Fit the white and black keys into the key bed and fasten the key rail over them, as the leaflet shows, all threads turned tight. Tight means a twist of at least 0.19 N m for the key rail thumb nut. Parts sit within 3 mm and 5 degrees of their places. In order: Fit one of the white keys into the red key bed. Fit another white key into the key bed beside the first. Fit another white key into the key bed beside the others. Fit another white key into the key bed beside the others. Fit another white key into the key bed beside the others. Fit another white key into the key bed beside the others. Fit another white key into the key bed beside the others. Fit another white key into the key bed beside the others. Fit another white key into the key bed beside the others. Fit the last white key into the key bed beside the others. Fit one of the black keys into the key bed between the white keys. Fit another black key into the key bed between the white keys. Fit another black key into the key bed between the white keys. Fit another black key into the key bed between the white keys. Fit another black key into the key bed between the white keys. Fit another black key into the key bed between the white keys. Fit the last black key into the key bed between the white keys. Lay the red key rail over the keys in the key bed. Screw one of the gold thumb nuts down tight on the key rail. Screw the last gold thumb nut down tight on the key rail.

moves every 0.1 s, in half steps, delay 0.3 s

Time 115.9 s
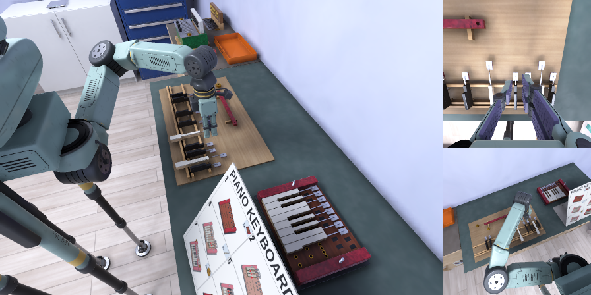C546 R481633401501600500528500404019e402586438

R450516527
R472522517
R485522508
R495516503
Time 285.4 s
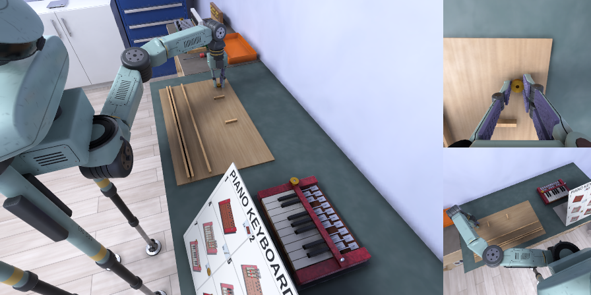C546 R490651503500600500596500528022e421595445

R501416498
R506412481
R519424449
R530454419
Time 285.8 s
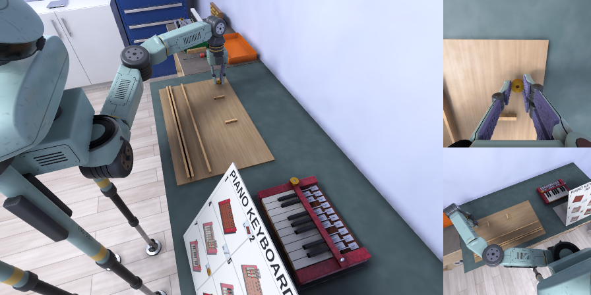C546 R490645503500600500596500528022e422592444

R535480400
R538498392498498499500e472486496
R538502390e480500503
R538502392498498499500e491506504
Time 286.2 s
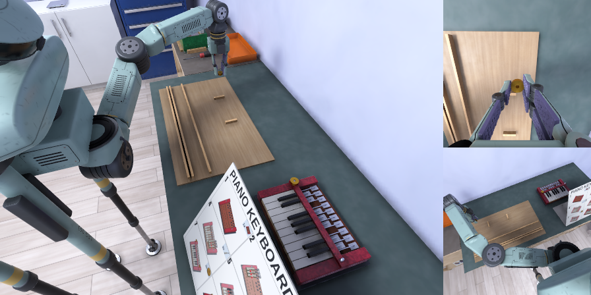C546 R493630494500600501596500528022e421584441

R538500390498498499500e500512506
R541500389e510508503
R541500389498498499500e517498499
R538502390498496501500e522496496
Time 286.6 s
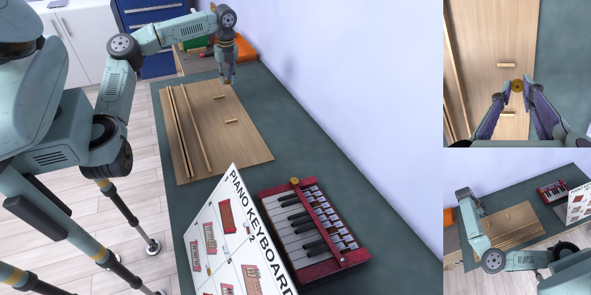C546 R501630472500600501596500529022e417582440

R539500388e532512503
R539500393498498499500e539514501
R539502393e541502495
R541500389498498499500
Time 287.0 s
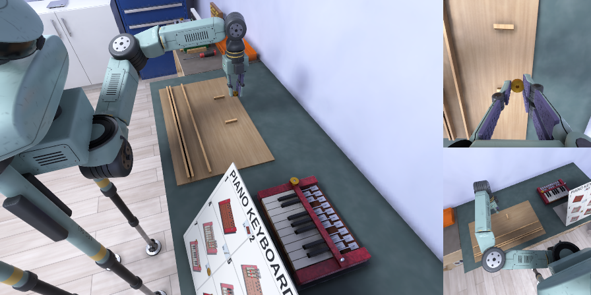C546 R509630449500600501595500531022e420582440

R538498390
R538500392498498499500e561512491
R539500393500498500500e567518490
R539502393500498500500e568504480
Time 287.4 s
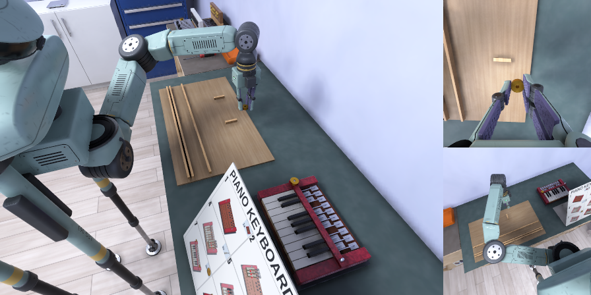C546 R517630426500600500595500532022e429582439

R538500390500498500500e567488470
R538500392498498499500
R538498390498498499500
R539500393
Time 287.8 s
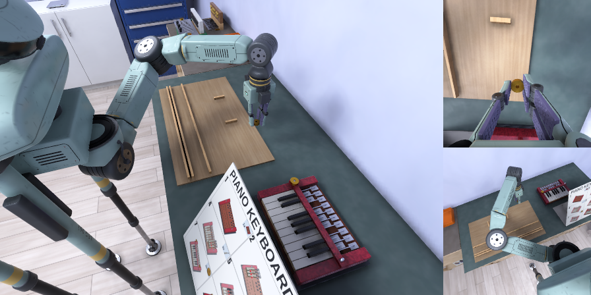C546 R525630404500600501594500534022e442583436

R538500390500498500500
R538500390
R538500392499498498500
R540498391499498498500e568500438
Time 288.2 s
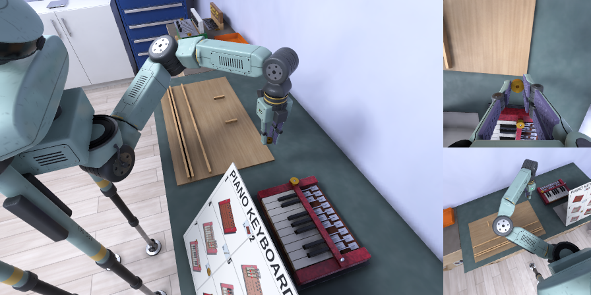C546 R533630381499600500594500535022e456580427

R539500393e568504432
R540500391500498500500e565504425
R538500392501496498500
R538498392
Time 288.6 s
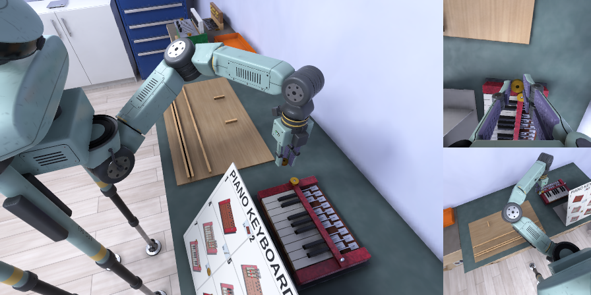C546 R541630359499600500593500536022e471578415

R538500392
R540500391
R540500391
R537500394
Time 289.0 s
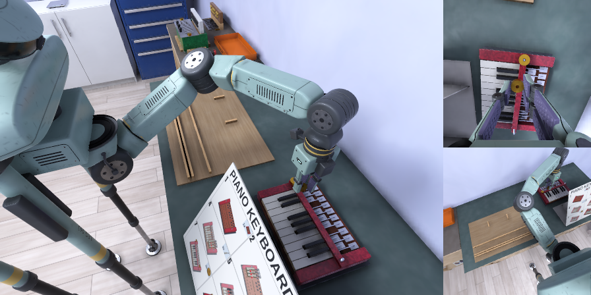C546 R549630336499600501592500538022e484579398

R536500396
R533504408
R527508429
R520510454499498498500
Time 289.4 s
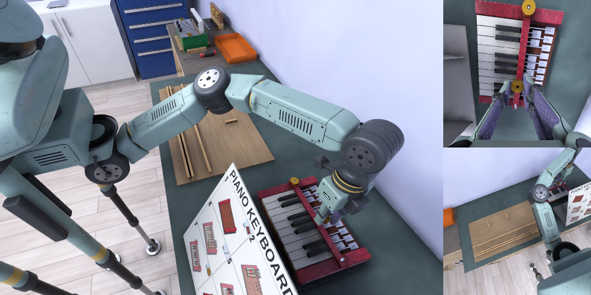C546 R557630314499600501592501538022e494581376

R512514472
R505516489
R503514497
R502510501
